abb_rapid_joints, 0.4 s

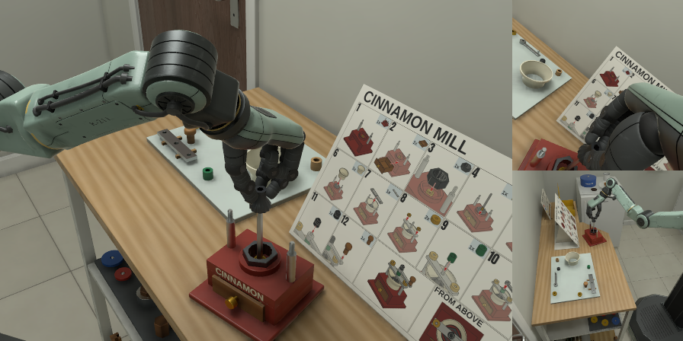R joints 67 57 60 37 -98 -53, 478 -603 210, 4 4 -100, 100 -2 4, 8, tips 20 41 148, 30 67 150, 8 69 150, -13 51 68. Torso joints 588. Base. Camera 47 -1087 668, 55 63 -55, 75 -66 0
MoveAbsJ [67.1,56.9,60.1,36.7,-98.3,-53.3], vmax, fine, tool0;
g_MoveTo 8.1;
Set_thumb [19.6,40.9,148.4];
Set_index [30.2,66.9,150.3];
Set_middle [8.3,69.3,149.7];
Set_ring [-13.4,51.3,67.6];
Set_torso [587.7];
Set_base [0.0,0.0,0.0];

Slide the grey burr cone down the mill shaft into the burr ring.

MoveAbsJ [67.1,56.3,59.9,36.6,-97.7,-53.8], vmax, fine, tool0;
g_MoveTo 0.0;
Set_thumb [21.4,54.7,144.4];
Set_index [28.9,60.1,147.9];
Set_middle [7.8,62.4,146.8];
Set_ring [-13.3,51.1,67.3];
Set_base [-0.1,0.0,0.0];
